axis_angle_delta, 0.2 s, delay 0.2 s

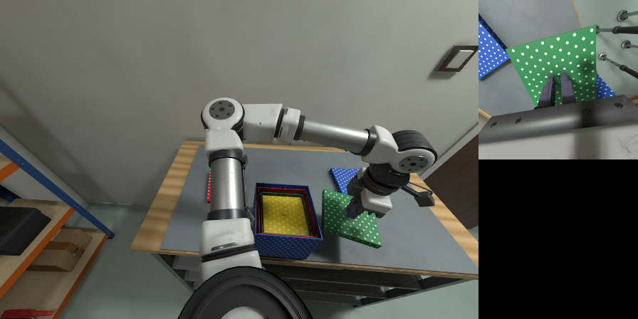R 523 -291 149, 1 1 -100, -96 27 0, 12. Base. Camera 252 6 586, 72 6 -69, 8 -100 0

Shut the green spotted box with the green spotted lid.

position: 0.0 2.6 9.3; rotation: 0.10 -0.01 1.00 2.4; gripper: 0.0
base: 0.0 0.0 0.0
